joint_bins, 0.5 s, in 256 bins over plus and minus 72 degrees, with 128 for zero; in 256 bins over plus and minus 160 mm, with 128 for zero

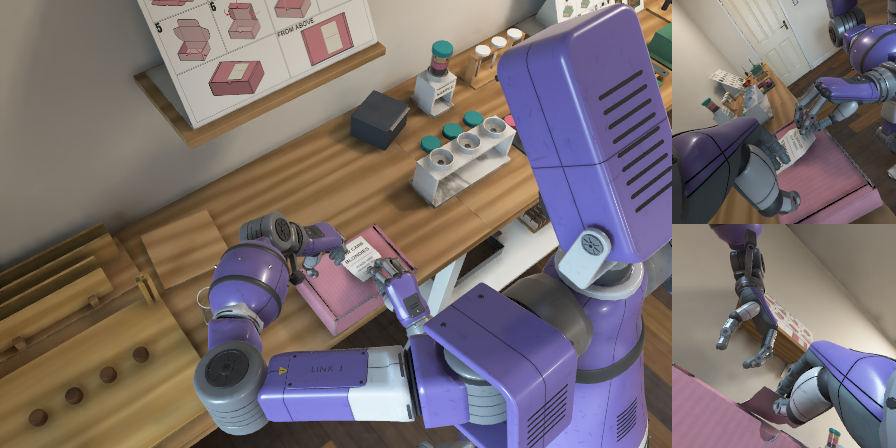R joints 16 7 -75 90 -99 -84 98, 352 52 102, 92 -13 -38, 37 -5 93, 0, tips 16 40 124, 21 52 125, 4 55 125, -12 52 121. L joints 81 56 -86 101 110 -53 -58, 410 137 133, 0 -5 -100, -1 100 -5, 37, tips 15 -21 124, 21 -73 126, 4 -73 125, -12 -74 122. Torso joints 524. Base. Camera -77 505 1121, 46 -37 -81, -61 -79 2

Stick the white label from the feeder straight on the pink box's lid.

128 128 128 128 128 128 128 0 128 128 128 128 128 128 128 128 128 128 128 128 128 105 121 121 112 134 145 100 128 128 128 128 128 128 128 128 128 128 128 128 128 128 128 128
